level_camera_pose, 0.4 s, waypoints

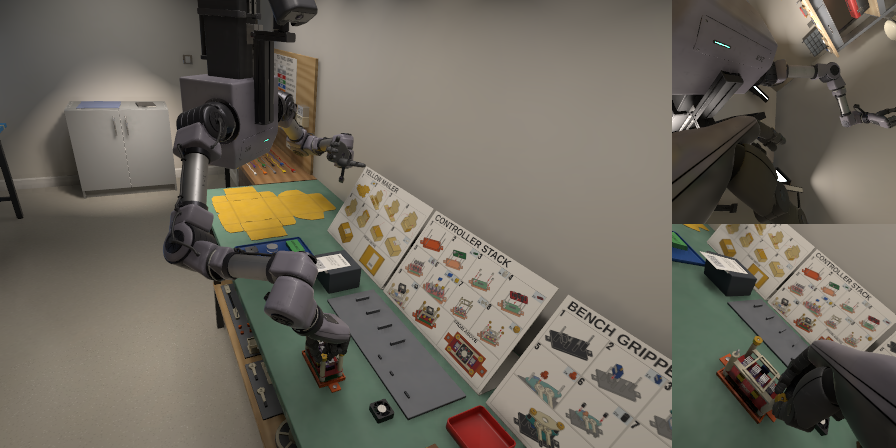R 18 638 645, -1 100 0, 78 1 63, 8, tips 13 36 124, 21 58 124, 5 59 125, -11 40 61, -27 38 56. L 70 378 1257, 50 -18 -85, 83 39 40, 96, tips 15 12 123, 26 -105 124, 5 -106 125, -16 -106 122, -40 -102 103. Base. Camera 727, 3 44 90, 100 -7 0
R504660411499600500578501563008t500500500i500500500m500500500r500500500l500500500 L517595564550482415583539540096t500500500i500500500m500500500r500500500l500500500 B500500500

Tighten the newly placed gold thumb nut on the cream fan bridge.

R505660412500600500600500509000t505524490i499492497m500488494r500501496l500501497
